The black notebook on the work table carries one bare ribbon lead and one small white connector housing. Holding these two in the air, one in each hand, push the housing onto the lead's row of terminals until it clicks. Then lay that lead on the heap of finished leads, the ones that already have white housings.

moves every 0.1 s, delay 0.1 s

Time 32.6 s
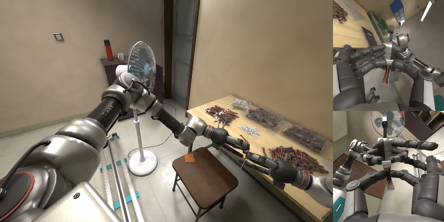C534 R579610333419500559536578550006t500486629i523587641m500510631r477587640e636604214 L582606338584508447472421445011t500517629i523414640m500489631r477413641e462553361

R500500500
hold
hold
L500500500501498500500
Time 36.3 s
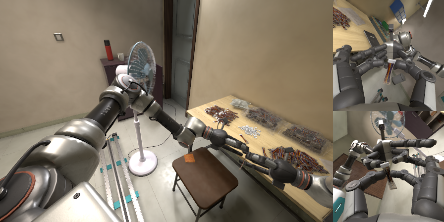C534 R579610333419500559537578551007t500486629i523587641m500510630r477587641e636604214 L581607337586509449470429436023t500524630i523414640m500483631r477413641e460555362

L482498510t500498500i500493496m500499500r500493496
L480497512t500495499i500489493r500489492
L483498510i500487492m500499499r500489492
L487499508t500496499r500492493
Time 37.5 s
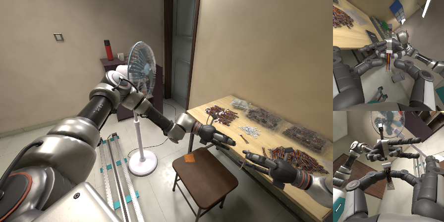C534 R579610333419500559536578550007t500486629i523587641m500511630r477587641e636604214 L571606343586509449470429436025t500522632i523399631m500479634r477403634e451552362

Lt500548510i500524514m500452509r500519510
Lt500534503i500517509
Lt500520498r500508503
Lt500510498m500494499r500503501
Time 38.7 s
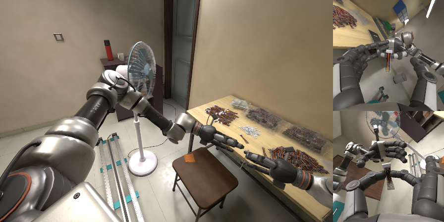C534 R579610333422506563543578545007t500486629i523587641m500511630r477587641e638601213 L571606342588513454475429433100t500561646i523443647m500444647r477442647e449551362

R499499500496506494500 L498500496502495504500t500494500i500512500m500511500r500510500
R499499500496506494500 L498499496503495504500t500493500i500512500m500511500r500510500
R500500500496506494500 L499500496503495504500t500492499i500512500m500511500r500511500
R500499500495506494500 L499499495502495504500t500491499i500512500m500511500r500511500
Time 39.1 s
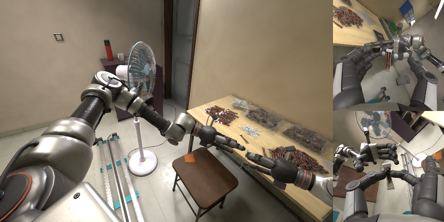C534 R579610333429517568554576536007t500486629i523587641m500511630r477587641e643591212 L570606340590520461485431429080t500555646i523457647m500457647r477454647e443552362

R499499499495506494500 L501500493502495504500t500490500i500512500m500512500r500511500
R499499500496506494500 L499499493502496504500t500490500i500512500m500512500r500512500e477546496
R499499500496505494500 L500499489502498504500t500490500i500512500m500513500r500512500e478566492
R499500500496505495500 L498499496502496504500t500490500i500512500m500513500r500513500e481576485
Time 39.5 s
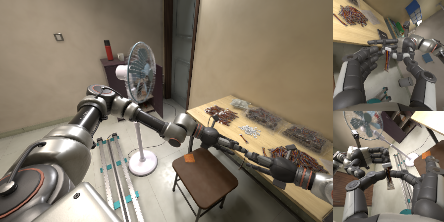C534 R579610334437527573563573526007t500486629i523587641m500511630r477587641e646571215 L570606338591527468494432427057t500544645i523471647m500470647r477467647e435564361

R500501500495505495500 L494499500502494504500t500488500i500512500m500512500r500513500e486562483
R501500499495506494500 L495499503503493504500t500488500i500506500m500506500r500511500e492536488
R501500499495506493500 L498499498503494503500t500488499i500505499m500505499r500507499
R501501500495506493500 L500499496502494503500t500487499r500504499
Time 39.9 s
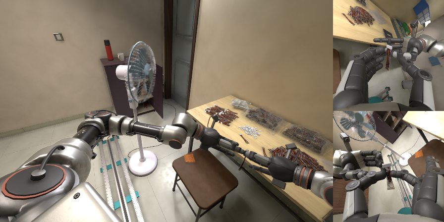C534 R579610333446536576570570517007t500486629i523587641m500511631r477587641e642540226 L568605337591534476504435424033t500532645i523482647m500482647r477481647e430588355

R500501501495506493500 L500499495502495504500t500487500i500502500
R499500501495506493500 L499499495503495504500t500498500i500502500m500502500r500502500
R498499500495506494500 L499499495502495504500t500501500i500500501m500500501r500501500
R497500500495505494500 L500499495502495504500t500497500m500499500
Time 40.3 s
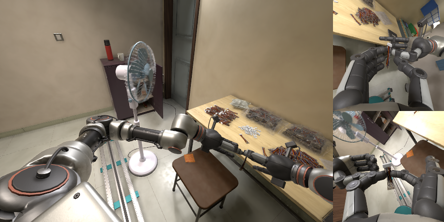C534 R580610333457546578577563506006t500487628i523587641m500511631r477587641e630521235 L568605335590540485514438423019t500521645i523485646m500485646r477484647e431594353

R497501501495505494500 L500500494503495504500t500497500i500501500m500501500r500501500
R497501501495505495500 L500500494503495504500t500502501i500500499m500500499r500499500e508511497
R497500501497504496500 L500499494502495504500t500502501r500499500e510513496
R497500501498502497500 L500499494502495504500t500501502i500499500m500499500e511511497
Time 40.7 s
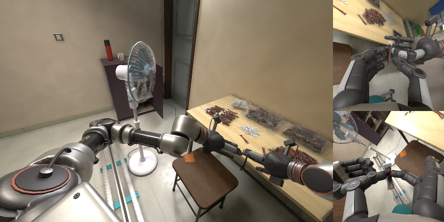C534 R580610333467554578582557496006t500488628i523587641m500512631r477587641e617509242 L567605333589546493524442422015t500517644i523485646m500485646r477484647e433597352

L501499494502495504500e512511497
R497502500 L501500494502496504500e513511497
R497502500499500500500 L501500495503496504500r500501500e514510497
L500499495503495504500t500502501e514510497
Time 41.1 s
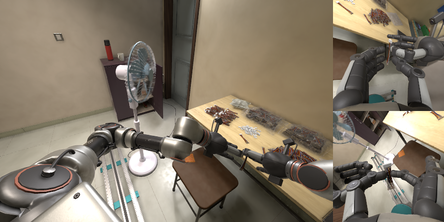C534 R580610333469555577583555494006t500488628i523587641m500512631r477587641e613506244 L566605332586551501533446422015t500516645i523484647m500484646r477483647e437602351

L500499495502495503500e516510495
L502501496502496503500e515510495
L505503497502497503500t500502501e514510496
L507505499501498502500e514511494
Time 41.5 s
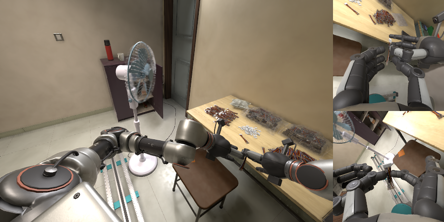C534 R579610333469556577583555494006t500488628i523586641m500512631r477587641e613506245 L567605330583555509541451423016t500517645i523484647m500484646r477484647e443607349

R500500500t500501500i500501499m500494497r500501499 L509506500t500502500e512512493
L510507501e511512493
L511507501e511512492
L511508501e511512491
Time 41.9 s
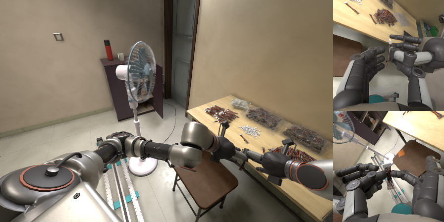C534 R580610333469556577583555494006t500487628i523587641m500511631r477587641e613506245 L571608330582556510542452423017t500519645i523484647m500484646r477484646e449612346

L510506501e510511492
L508506501e509511492
L507505501t500499499e508510492
L506504501e508509492
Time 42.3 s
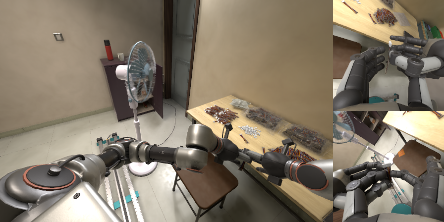C534 R579610333469556577583555494006t500487629i523587640m500511631r477587640e613506245 L575611330582556510542452423018t500519645i523484647m500484646r477484646e453617343

L504503501e507509492
L503502500t500499500e506508492
Lt500499500e504505495
hold
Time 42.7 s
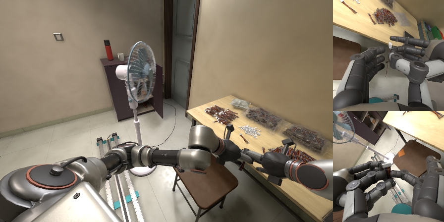C534 R579610333468556577583555494006t500487629i523587640m500511631r477587640e613506244 L576612331582556510542452423017t500518645i523484647m500484646r477484646e455621339

Lt500499500
hold
Li500501500m500501500r500501500
Lt500495500i500505500m500505500r500505500
hold
Li500505500m500505500r500505500
